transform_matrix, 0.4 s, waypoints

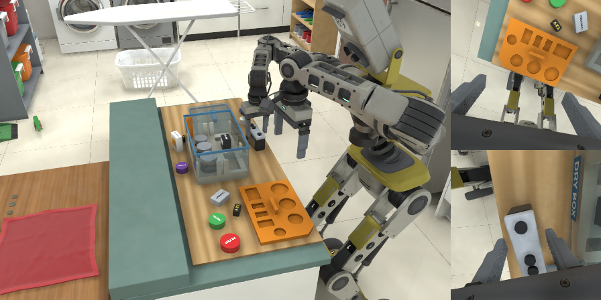R 293 -268 73, 0 0 -100, 100 -2 0, 56. L 387 117 283, 0 0 -100, 0 -100 0, 110. Base. Camera 864 890 871, -30 -77 -56, -93 37 -2
right matrix: 0.017 1.000 0.001 0.293 1.000 -0.017 0.002 -0.268 0.002 0.001 -1.000 0.073; gripper: 0.056
left matrix: 1.000 0.001 0.001 0.387 0.001 -1.000 0.000 0.117 0.001 0.000 -1.000 0.283; gripper: 0.110
base: 0.000 0.000 0.000

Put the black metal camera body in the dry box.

right matrix: 0.017 1.000 0.001 0.292 1.000 -0.017 0.002 -0.268 0.002 0.001 -1.000 0.074; gripper: 0.024
left matrix: 1.000 0.001 0.001 0.387 0.001 -1.000 0.000 0.116 0.001 0.000 -1.000 0.283
